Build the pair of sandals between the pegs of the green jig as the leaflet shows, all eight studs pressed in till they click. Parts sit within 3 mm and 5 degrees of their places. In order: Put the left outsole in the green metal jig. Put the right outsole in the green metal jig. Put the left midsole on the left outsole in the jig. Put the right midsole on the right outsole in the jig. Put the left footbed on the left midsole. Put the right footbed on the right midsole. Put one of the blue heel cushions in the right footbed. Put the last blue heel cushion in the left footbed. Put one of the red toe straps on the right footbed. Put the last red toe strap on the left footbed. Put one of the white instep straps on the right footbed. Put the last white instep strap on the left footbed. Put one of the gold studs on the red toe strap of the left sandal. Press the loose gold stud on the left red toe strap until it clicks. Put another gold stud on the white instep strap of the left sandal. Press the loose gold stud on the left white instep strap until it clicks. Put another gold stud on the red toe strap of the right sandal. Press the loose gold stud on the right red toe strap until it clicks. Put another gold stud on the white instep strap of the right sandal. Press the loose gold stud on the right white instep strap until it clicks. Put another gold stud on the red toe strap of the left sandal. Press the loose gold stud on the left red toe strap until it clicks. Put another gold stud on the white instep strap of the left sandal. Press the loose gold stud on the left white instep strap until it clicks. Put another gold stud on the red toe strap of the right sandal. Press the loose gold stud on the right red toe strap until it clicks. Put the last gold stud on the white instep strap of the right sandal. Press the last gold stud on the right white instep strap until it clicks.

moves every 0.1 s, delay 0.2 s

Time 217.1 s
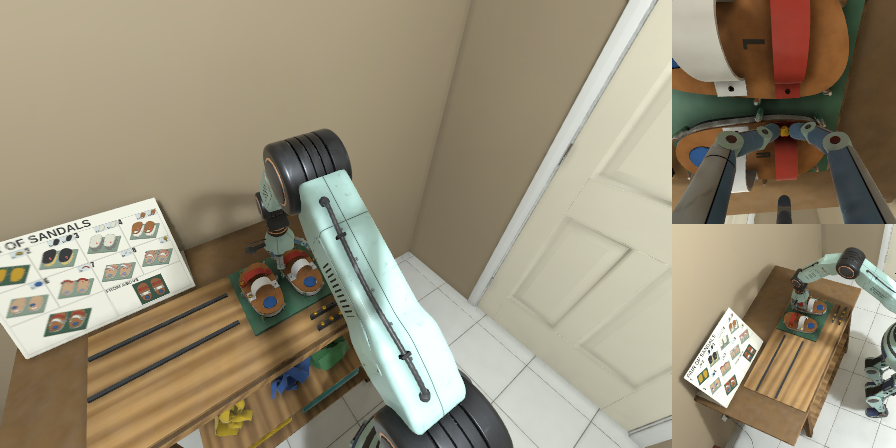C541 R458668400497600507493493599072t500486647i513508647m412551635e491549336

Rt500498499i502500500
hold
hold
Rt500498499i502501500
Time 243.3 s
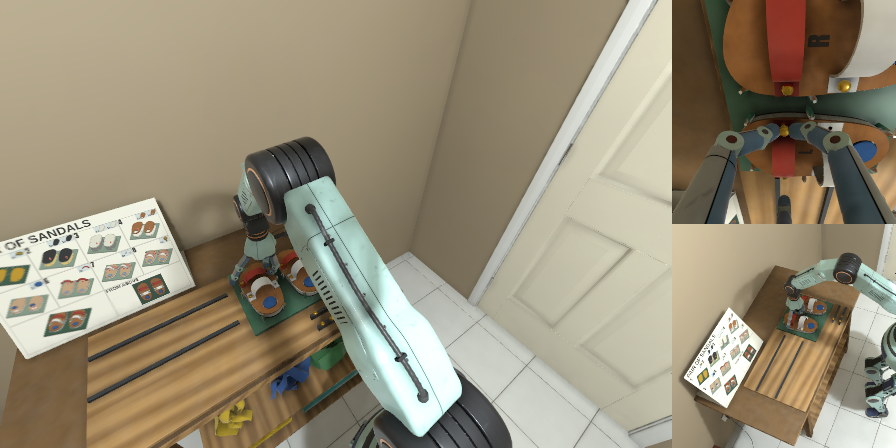C541 R445667392497600501507501400071t500486647i513507647m412551635e485551334

hold
hold
Rt500498500i502501500
hold
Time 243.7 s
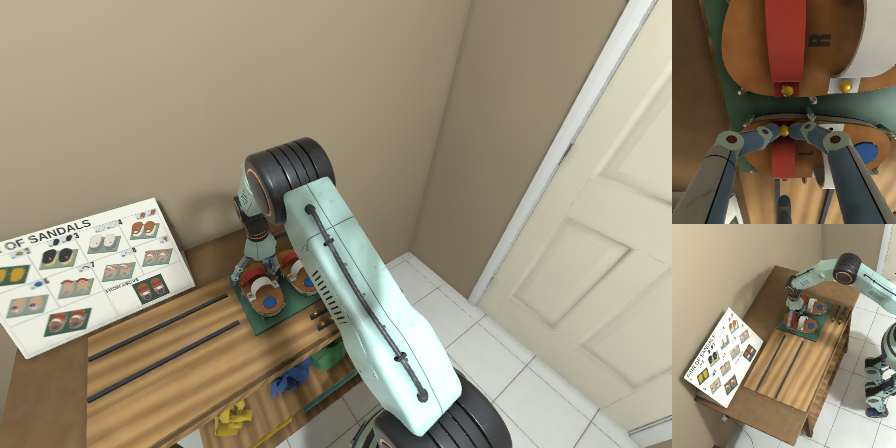C541 R445668392497600501507501400071t500486647i513507646m412551635e485551334

hold
Rt500498499
Ri502501499
Rt500498499
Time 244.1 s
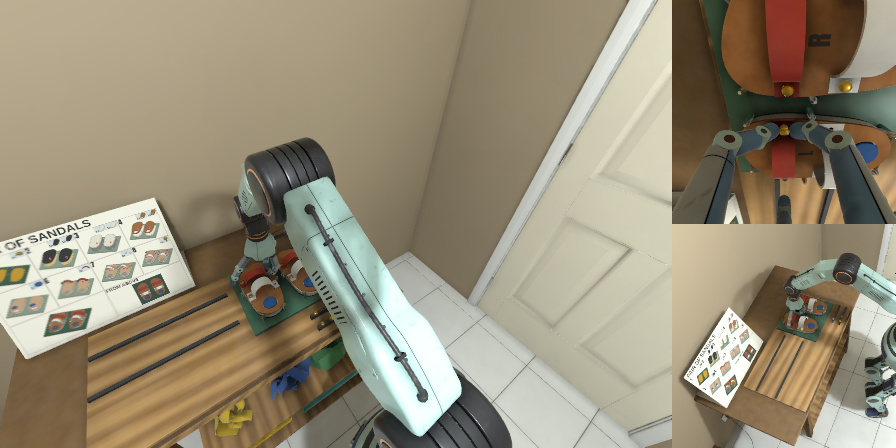C541 R445668392497600501507501400073t500484647i514508646m412551635e485551334

Rt500496500i502501500
Rt500496501i503502501
hold
hold
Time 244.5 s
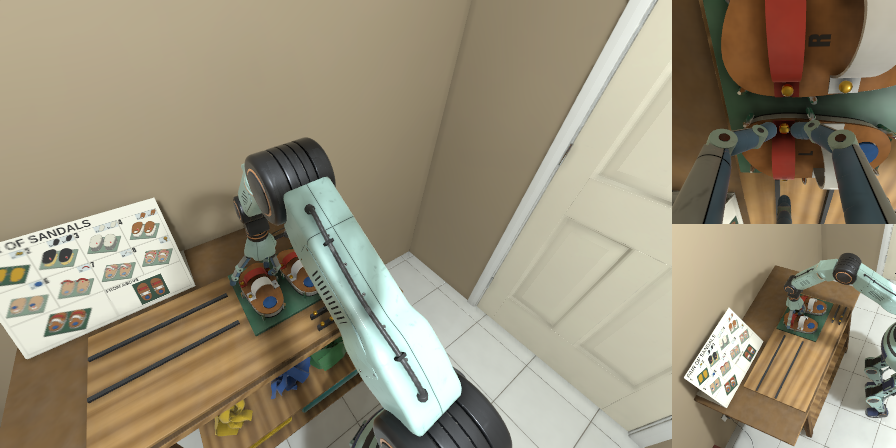C541 R445668392497600501507501400077t500481646i516509646m412551635e485552334

Ri502501501
R500498499i501501500
R502494496499500498500
R503492493499500497500
R504496491500500498500
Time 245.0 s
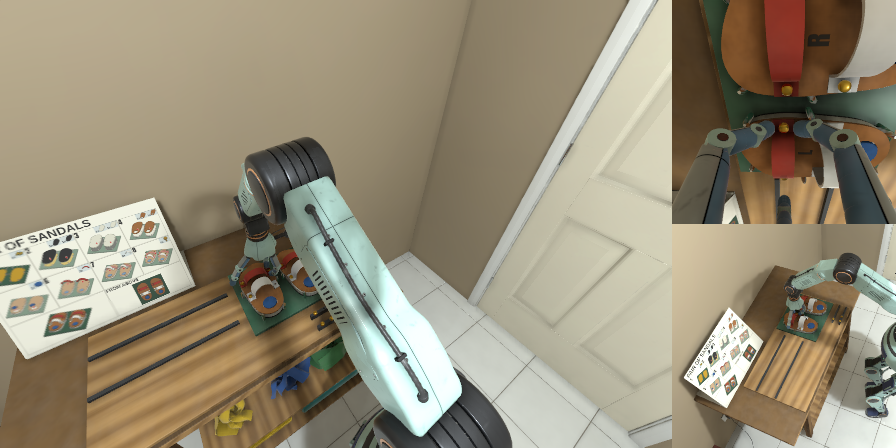C541 R445667392497600501507501400080t500479647i518511647m412551635e485551334

R504503491
R502507495
R500507499
R500507499
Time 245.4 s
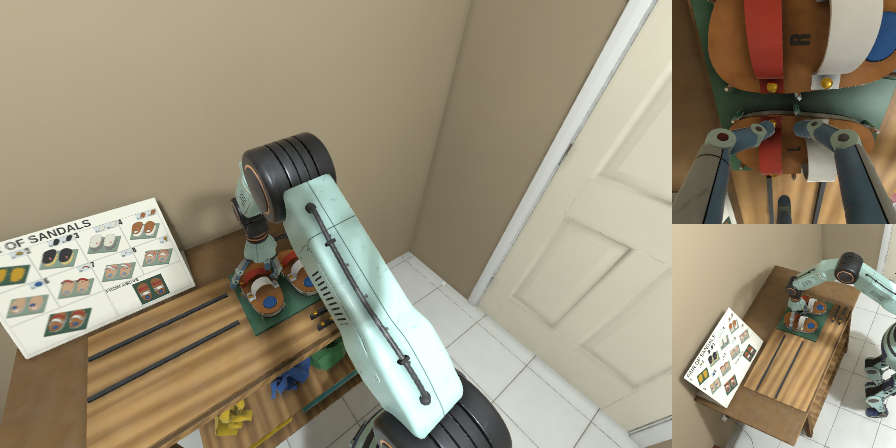C541 R446667388500600501507501400081t500479647i518511646m412551635e485549332

R500504499
R500500498
R500495500
R498493504
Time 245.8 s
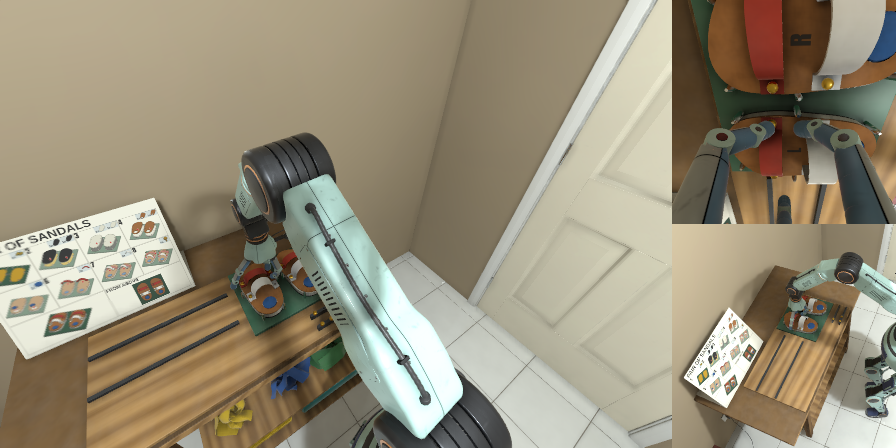C541 R446667388500600501507501400081t500478647i518511646m412551635e485549332

R496494508
R496497509
R496499508
hold
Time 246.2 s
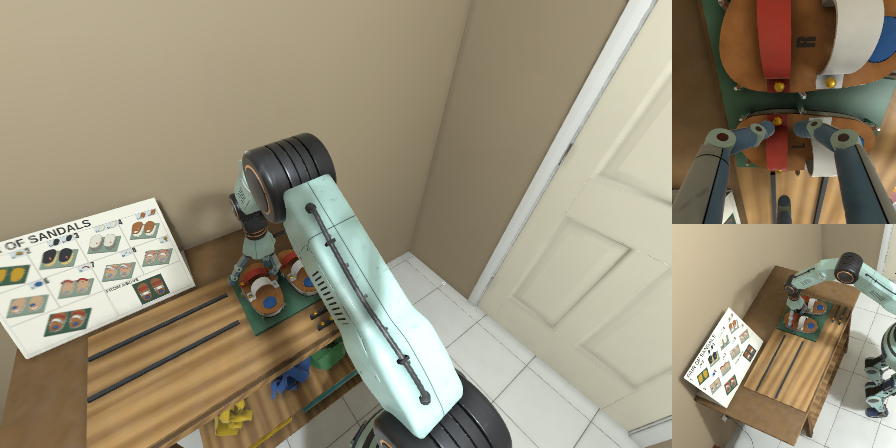C541 R445664390500600501507501400081t500479647i518511646m412551635e485549332

hold
hold
R501488500
R504478497
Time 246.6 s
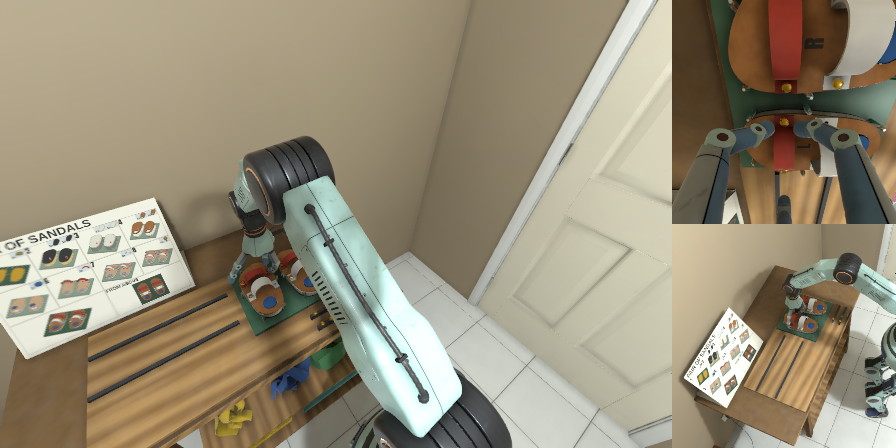C541 R445664392500600501507501400081t500479647i518511646m412551635e485551333

R515479487
R527486476
R534493470
R537498467
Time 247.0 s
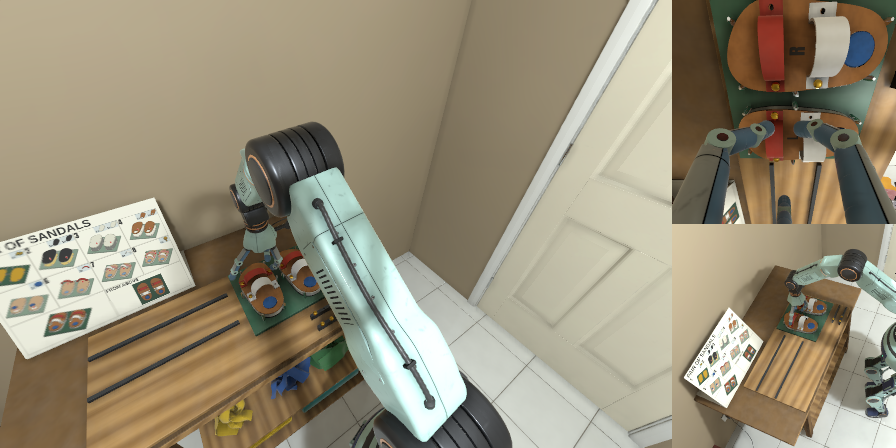C541 R449657388500600501507501400081t500479647i518511646m412551635e488544330

R536500467
R538500467
R537502467
R536506468
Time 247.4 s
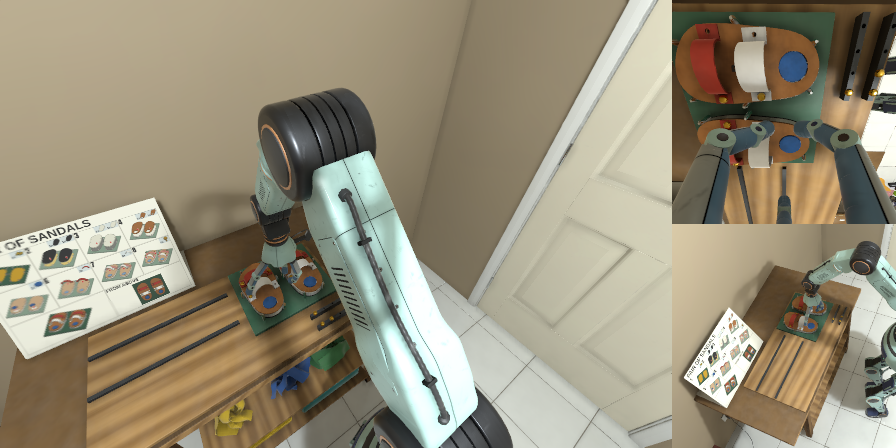C541 R467656372499600501507501400081t500479647i518511646m412551635e497530319

R532516472
R526525477
R517525485
R509521492
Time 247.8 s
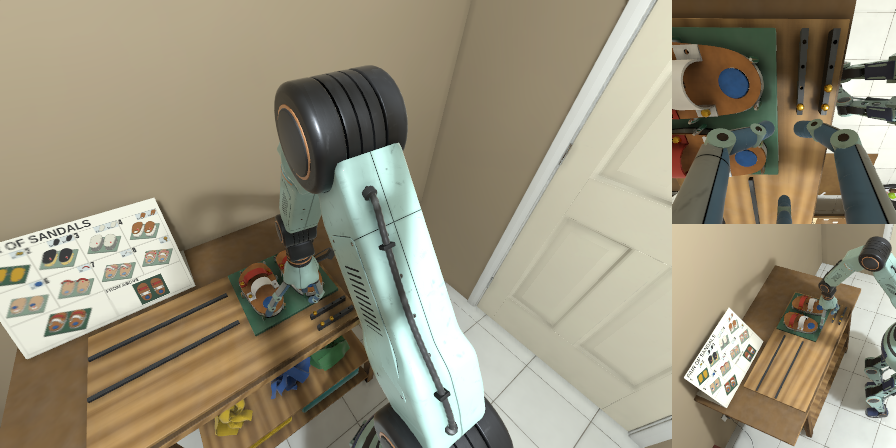C541 R480661361499600501507501400081t500479647i518511646m412551635e501526316

R503512497
hold
hold
hold
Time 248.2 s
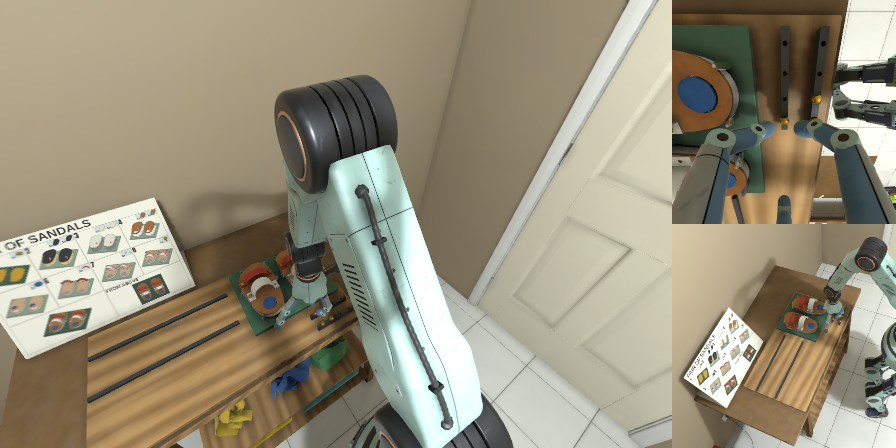C541 R484668358500600501507501400081t500479647i518511646m412551635e500529319

R500507500
R500514500
R500514500
R500512500
R500507499
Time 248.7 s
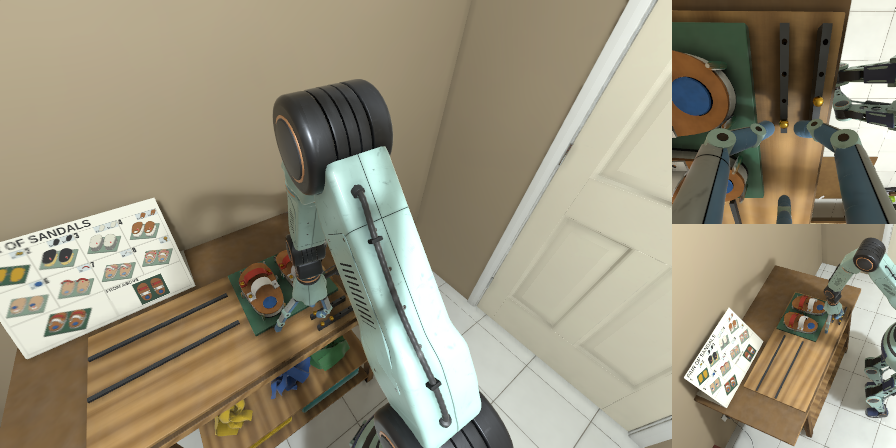C541 R484672358500600501507501400081t500479647i518511646m412551635e499531322

hold
hold
Rt500502500i498499500
hold
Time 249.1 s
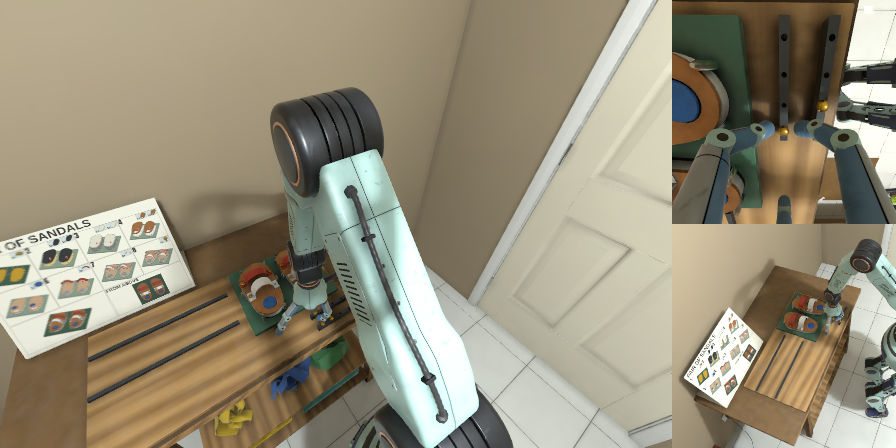C541 R484674357500600501507501400081t500479647i518511646m412551635e498533324

Rt500502500
Rt500502500i498499500
Rt500502500
Rt500502500i498499500
Rt500502500i498499500
Rt500503500
Rt500503500i498499500
Ri498499500
hold
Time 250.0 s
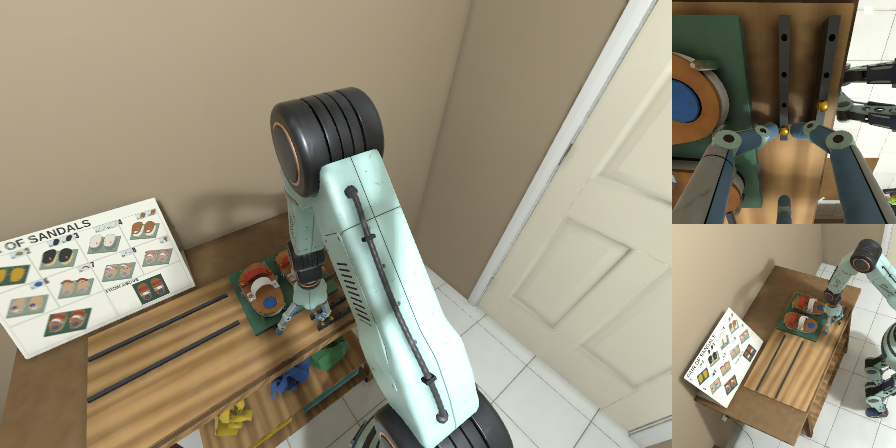C541 R484674357500600501507501400074t500484647i514509646m412551635e498533324

Rt500502499i498499500
R500498500t500503499i499498500
R500487500t500504499
R499474500i499497500
R499463501
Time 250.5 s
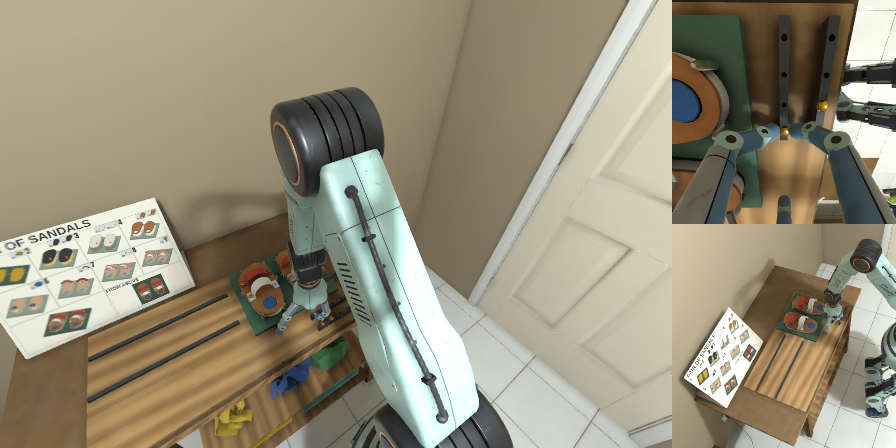C541 R484673357500600501507501400072t500486647i513508647m412551635e499531322

R497459503t500501499
R489465508t500499500i497496498
R482476512t500498500i496497498
R487488510
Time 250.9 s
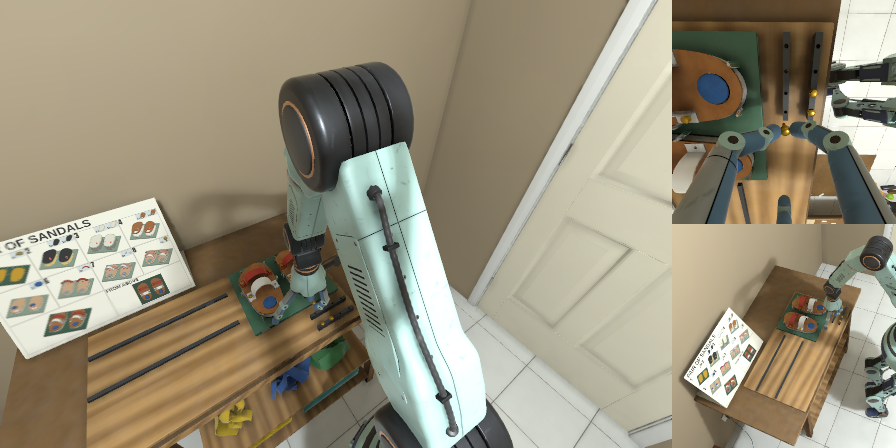C541 R482657359500600501507501400072t500487647i514508648m412551635e504523312

hold
hold
R500500500
R498500501
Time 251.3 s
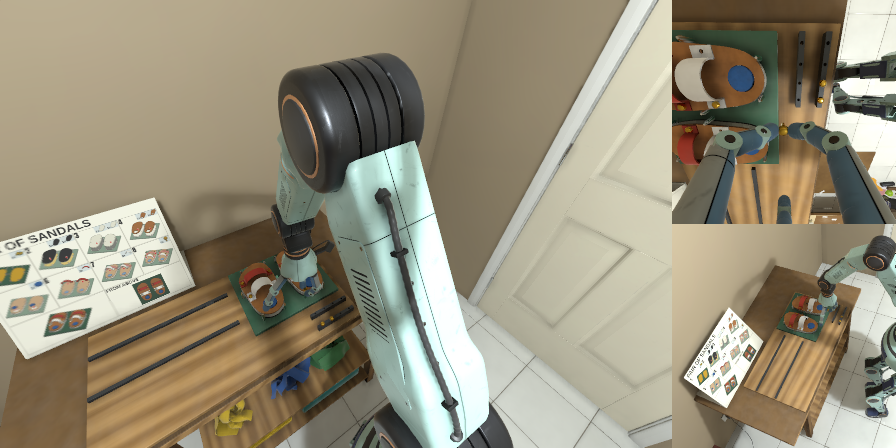C541 R478652362500600501507501400072t500484647i512507647m412551635e504523311

R488500508
R477501516
R466502525
R460504529
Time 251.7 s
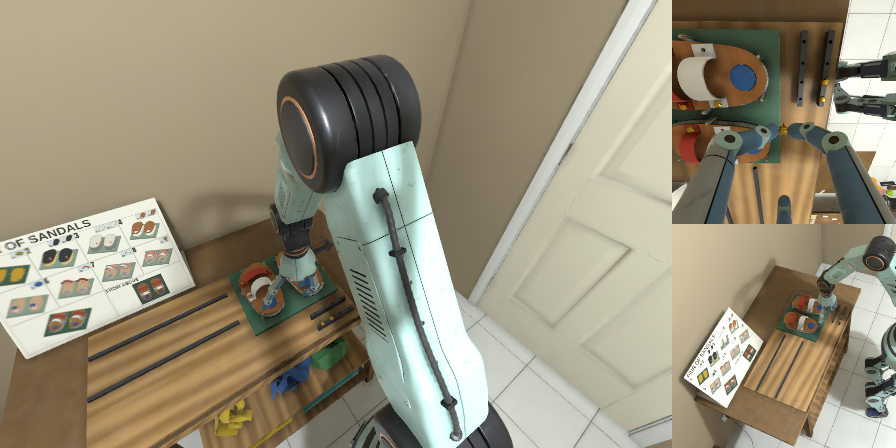C541 R476652363500600501507501400072t500484647i512507647m412551635e502524313

R459512530500500500500
R465519526
R476523517
R487521509
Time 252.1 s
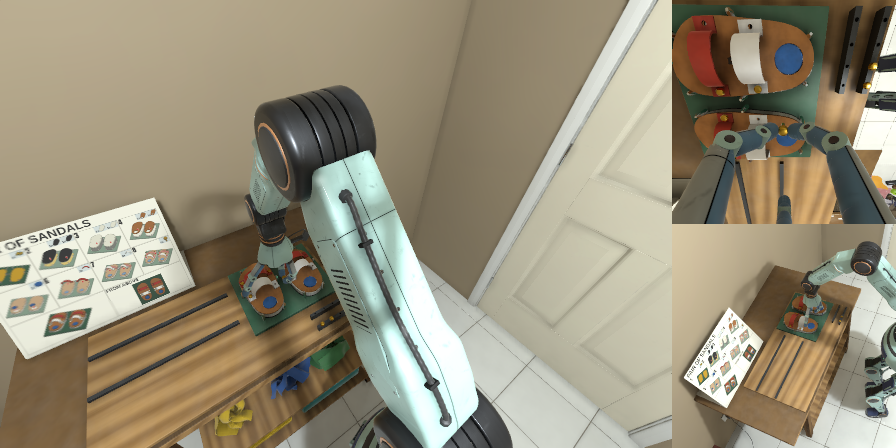C541 R460655375501600500507500400072t500484647i512507647m412551635e494533321

R495513503
R499504501
hold
hold
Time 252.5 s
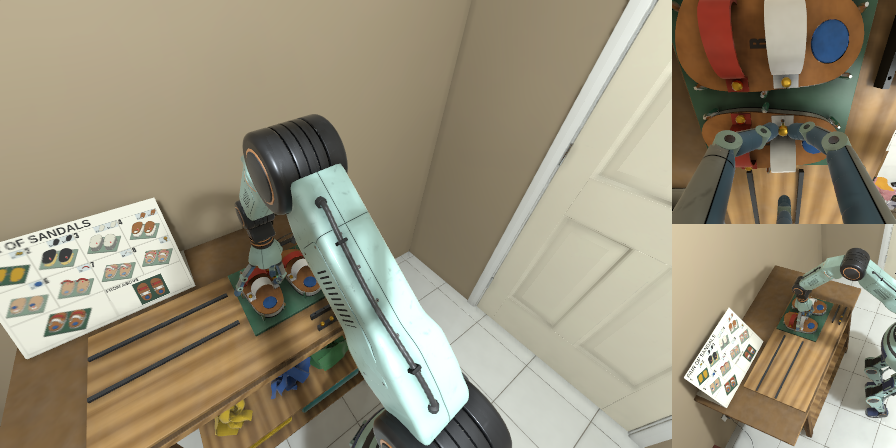C541 R453663380501600500507500400072t500484647i512507647m412551635e488541327

R499503499500500501500
R498505498
R499505499
R500503500
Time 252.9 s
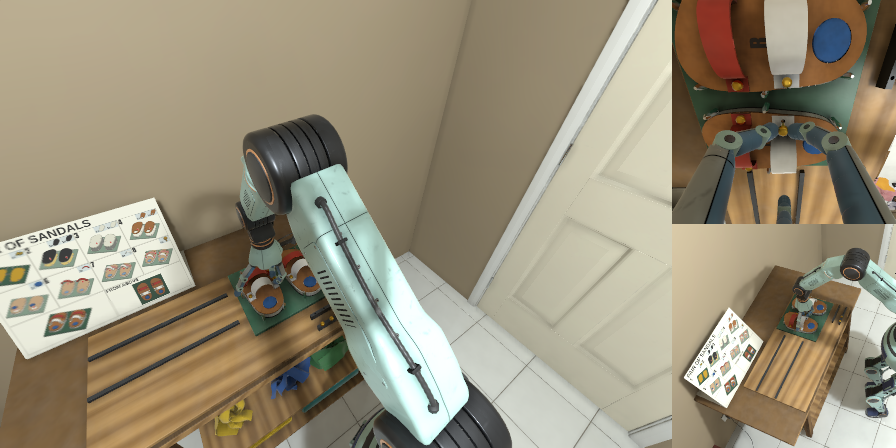C541 R452664380500600500507500400072t500484647i512507647m412551635e488542327

R500503500
R500503500
R500502500
R500501500
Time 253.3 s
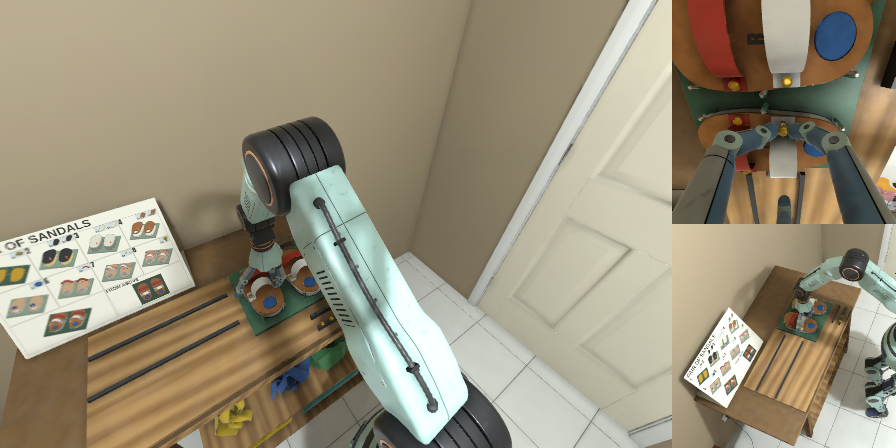C541 R452666379499600500507500400072t500484647i512507647m412551635e488542328

R500501499
hold
R500500499
R501500499
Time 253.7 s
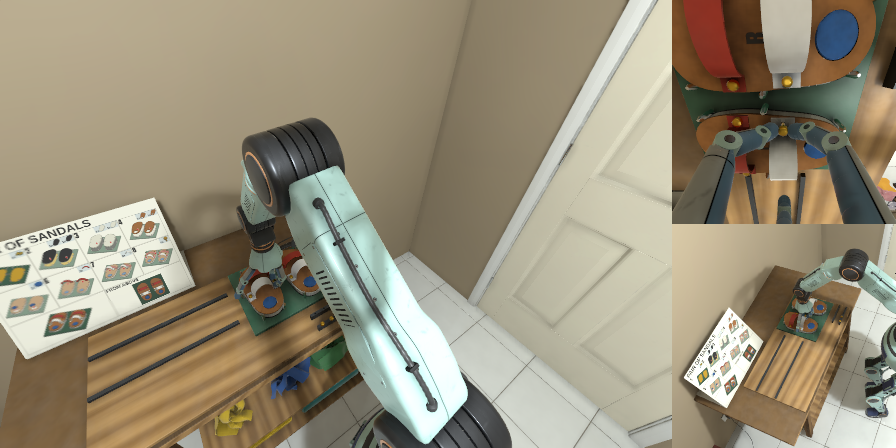C541 R452666379499600500507500400072t500484647i512507647m412551635e487542328

R501501499
R500502500
R499502500
R499502500
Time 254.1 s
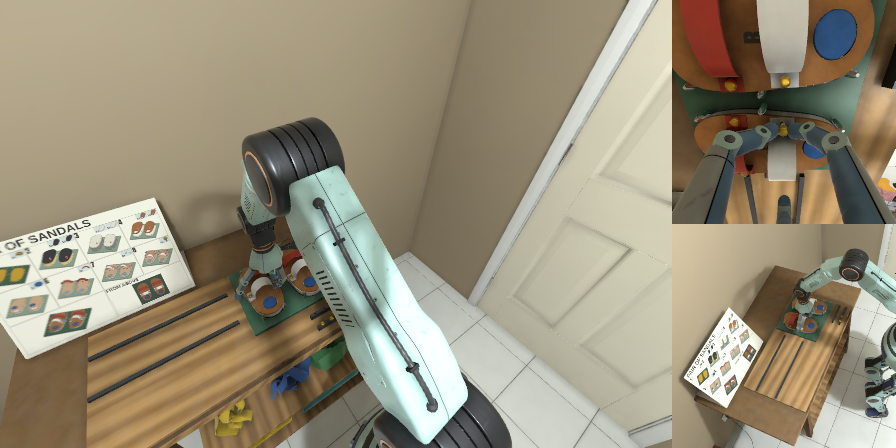C541 R452667379499600500507500400072t500484647i512507647m412551635e487542328

R500502500
R500503500
hold
R500501500
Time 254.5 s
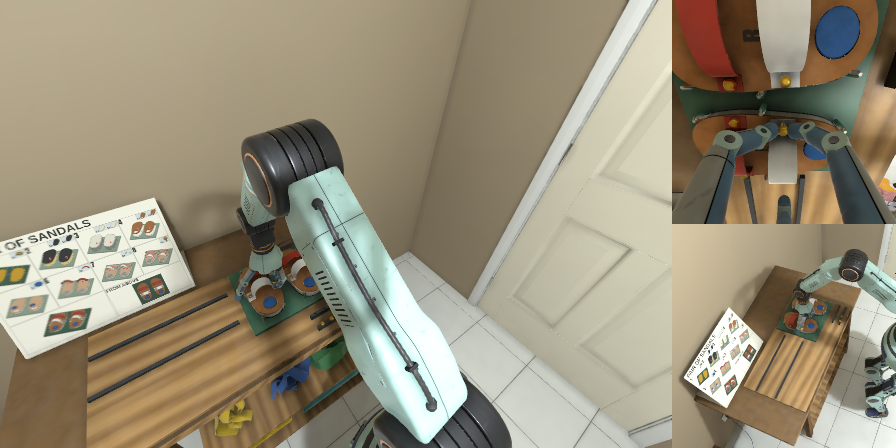C541 R452667379499600500507500400072t500484647i512507647m412551635e487543328

hold
hold
Rt500498499i502501500
hold
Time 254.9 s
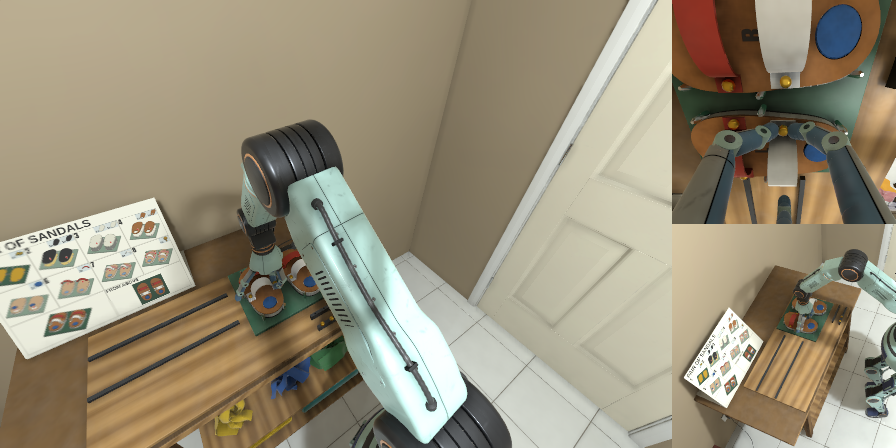C541 R452668379499600500507500400072t500484647i512507647m412551635e487543328

hold
Rt500497500i502501500
Rt500496501
Ri502501500
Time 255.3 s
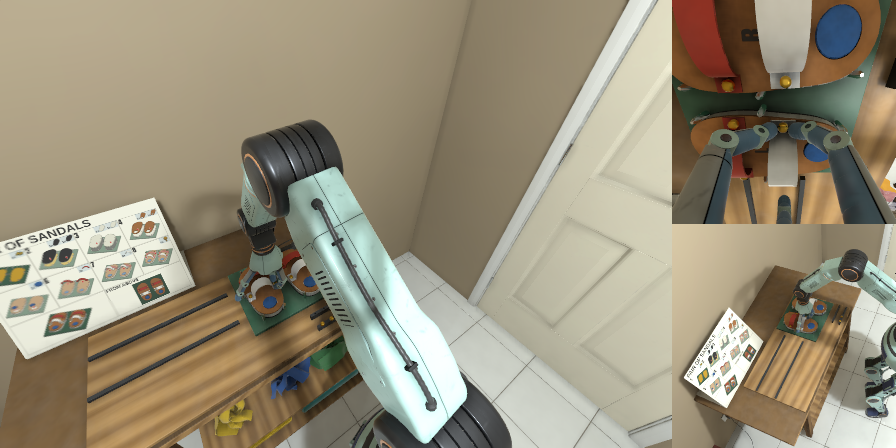C541 R452668379499600500507500400075t500482646i514507647m412551635e487543328

Ri502501500
Ri503501500
hold
Ri501501500
Ri501501500
hold
R500499499
R501494497i501501500
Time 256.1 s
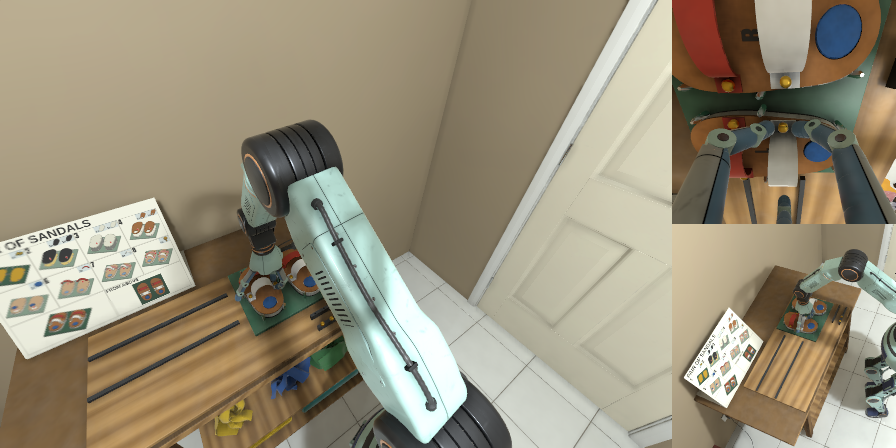C541 R452668379499600500507500400079t500479647i517509647m412551635e487543328

R503491494500500499500
R504495492
R504501491
R503506494
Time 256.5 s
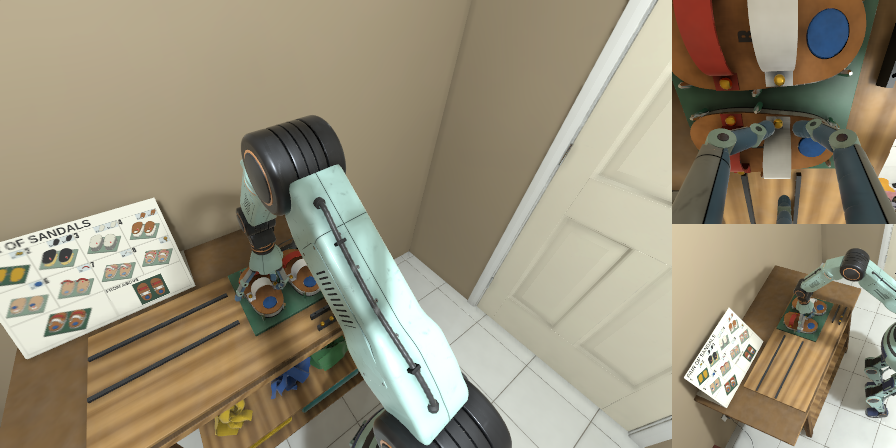C541 R453666377500600500507500400080t500479647i518510647m412551635e488541327

R501508498
Rt500501499
hold
R501500499
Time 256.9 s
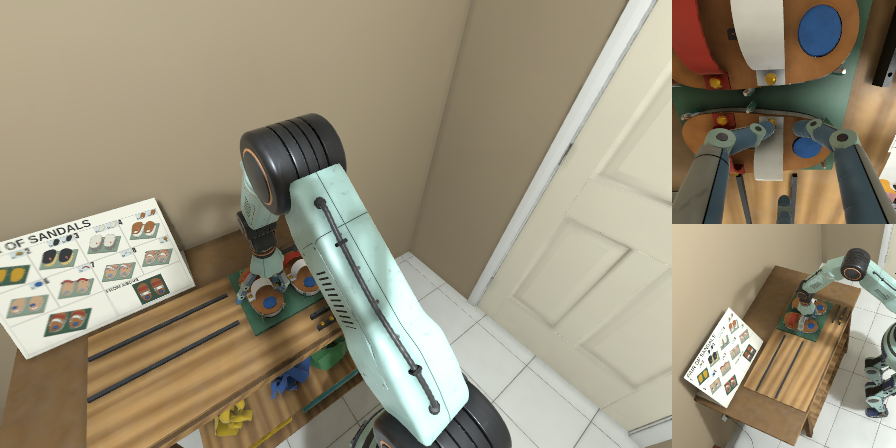C541 R454667376500600501507501400080t500478646i518510647m412551635e488540326

R500495499
R498493503t500501500
R497494507
R496496509
R496499508
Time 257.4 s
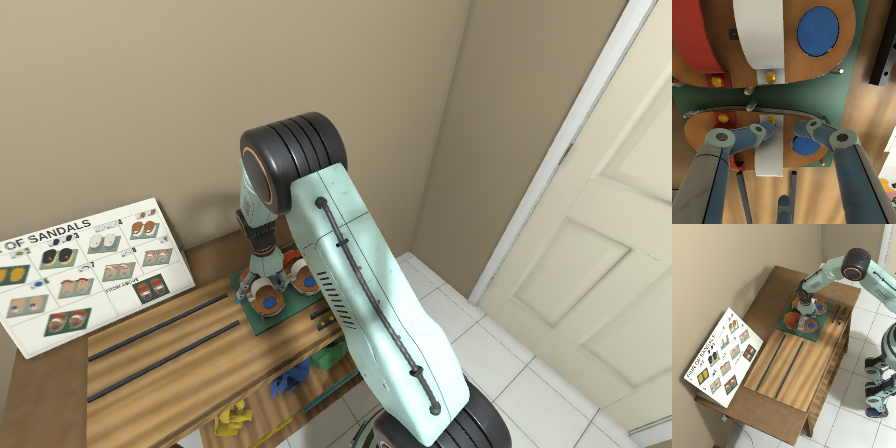C541 R453665376500600501507501400080t500479646i518510647m412551635e488540326

R498500505
hold
hold
hold
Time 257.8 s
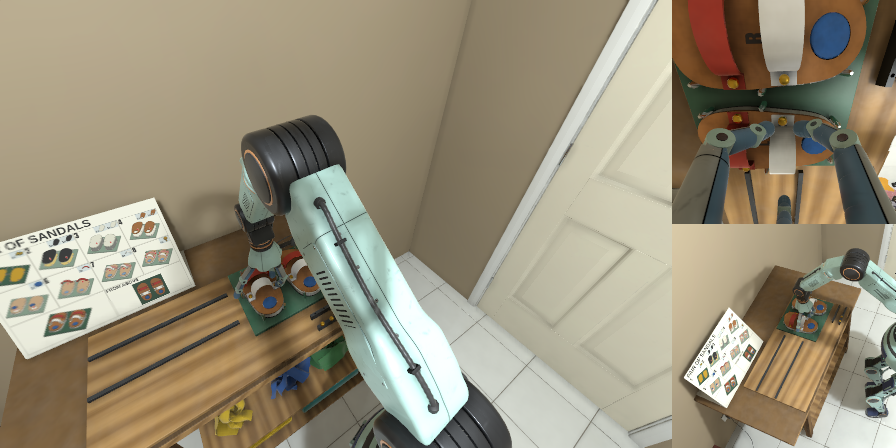C541 R452664379500600500507500400080t500479646i518510647m412551635e488541327

R502486499
R507474496500501500500
R523479486500502500500
R539489477500504500500
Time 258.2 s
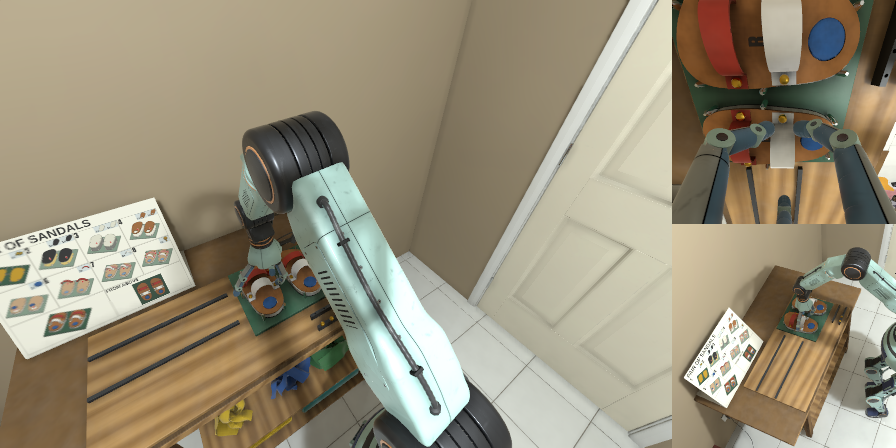C541 R453660379500600501507501400080t500479646i518510647m412551635e489540326

R547496472500505500500
R548499471499504500500
R549501471499504499500
R548504472500505499500
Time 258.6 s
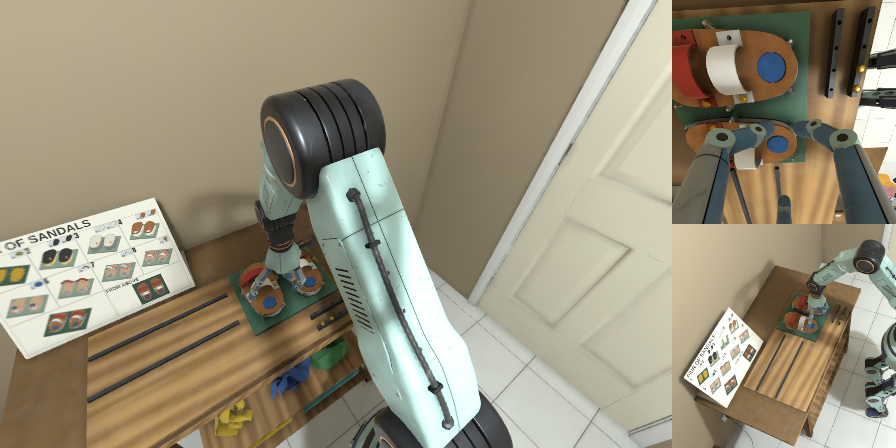C541 R470656369499600501501501400080t500479646i518510647m412551635e497529318

R544514473500504499500
R538523477499503499500
R525526485
R513524492
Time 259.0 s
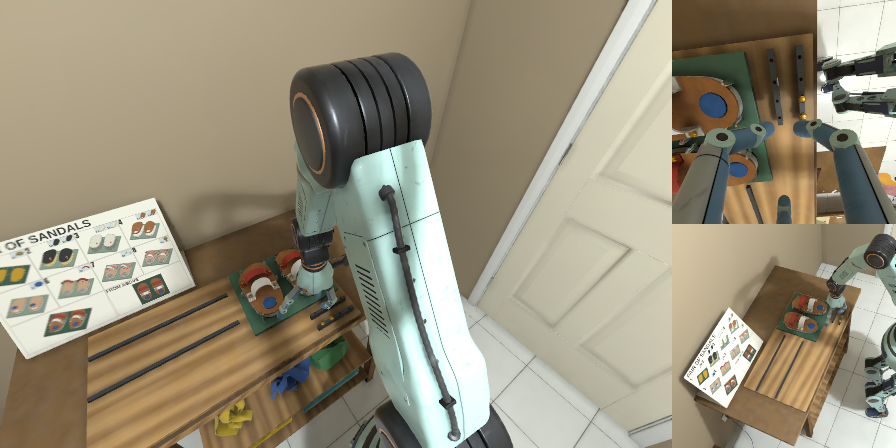C541 R490660357500600501495501400080t500479646i518510647m412551635e505523313

R505514497
R501504499
hold
R500500500
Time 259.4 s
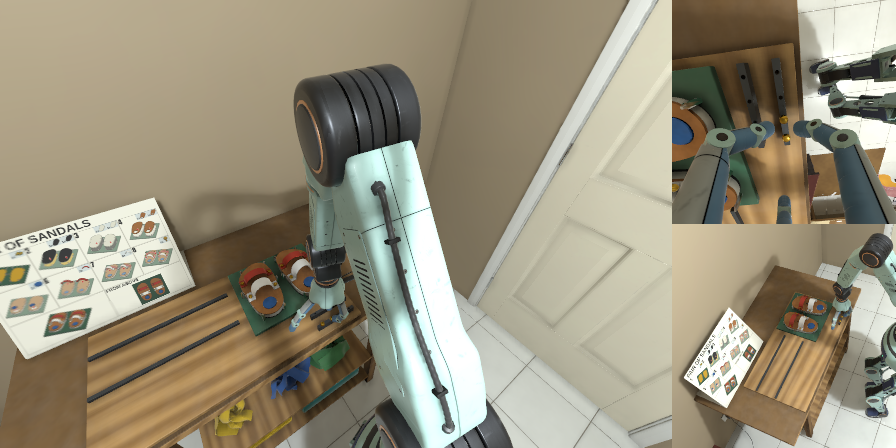C541 R495668353500600500494500400080t500479646i518510647m412551635e505526318

R500501501
R500507501
R500514500
R500515500
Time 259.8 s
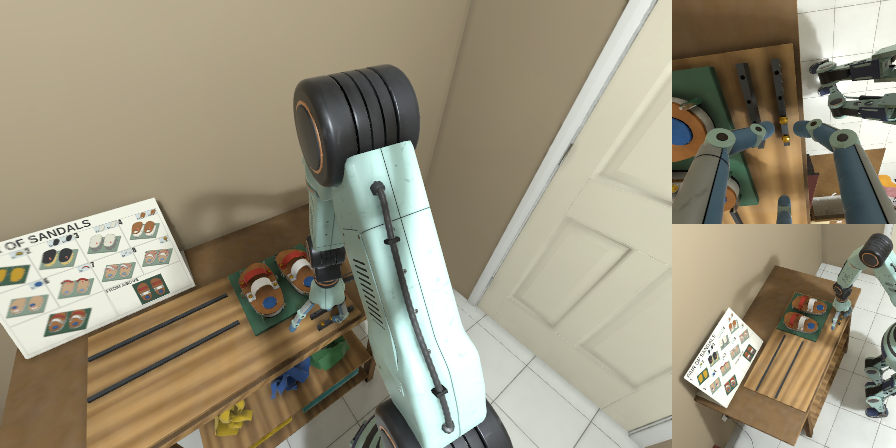C541 R495669354501600500494500400080t500479646i518510647m412551635e505526319

R500513500
R500507500
hold
hold
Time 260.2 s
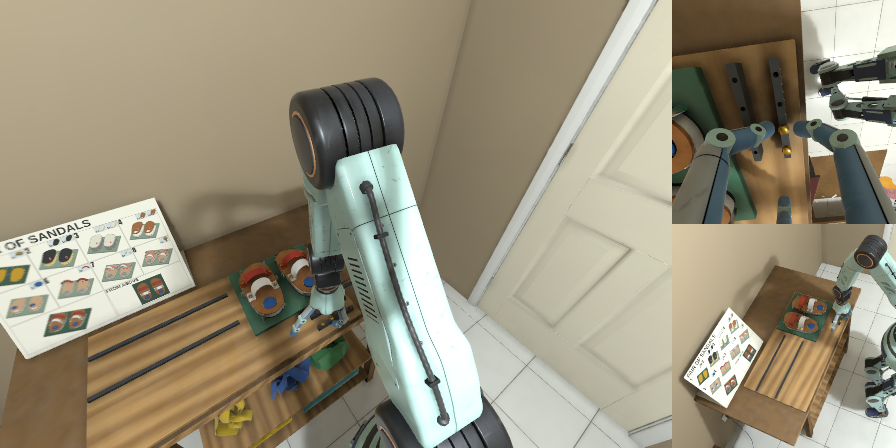C541 R495675353501600500494500400080t500479646i518510647m412551635e503530323

Rt500502500i498499500
hold
Rt500502500
Rt500502500i498499500
Rt500502500
Rt500502500i498499500
Rt500502500
Rt500502500i498499500
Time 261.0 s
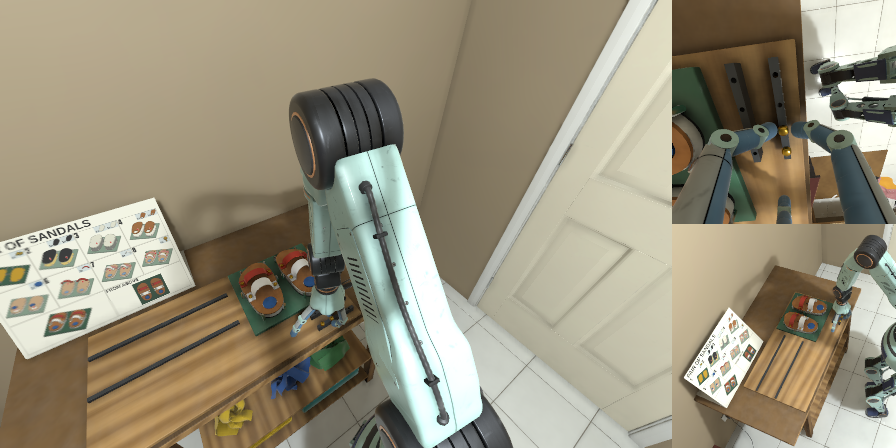C541 R495675353501600500494500400075t500483646i515509647m412551635e503530324

Rt500502500
Rt500502500i498499500
Ri498499500
Rt500503500
R500498500i498499500
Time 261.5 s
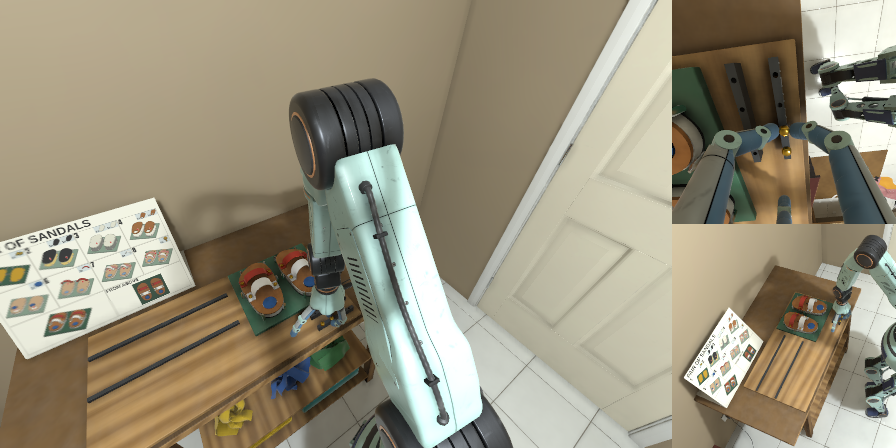C541 R495675353501600500494500400073t500485646i514508647m412551635e503530324

R500487500t500503500
R500474500i497498499
R500462501i497497498
R499458504i497496498
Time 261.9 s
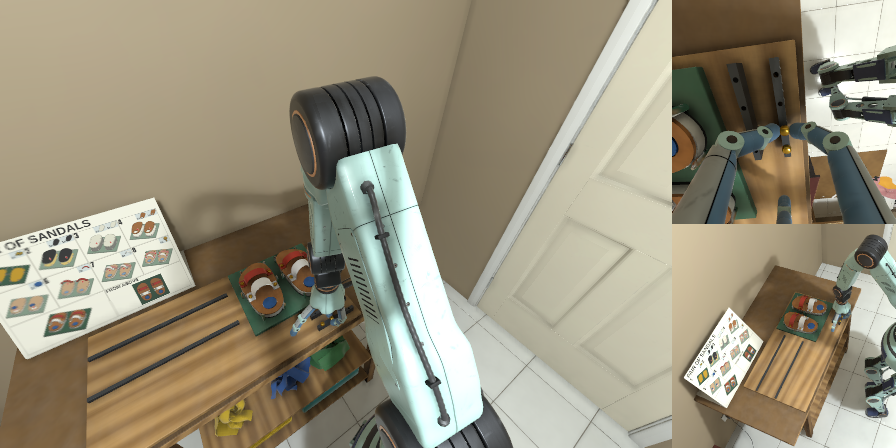C541 R495671353500600500494500400071t500487647i513508648m412551635e505527319

R495466513500499500500t500501499
R491475520500498500500
R494488515
R498497506
